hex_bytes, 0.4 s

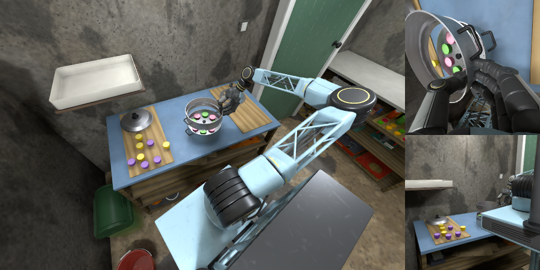R 133 729 766, -48 87 -7, 87 48 13, 2, tips 0 -13 175, 30 8 177, 0 12 178, -30 9 177. Camera 925, 0 80 61, 100 0 0

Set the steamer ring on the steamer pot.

8178CA92D7D07FB801FFF800800800800800800800800800800800800
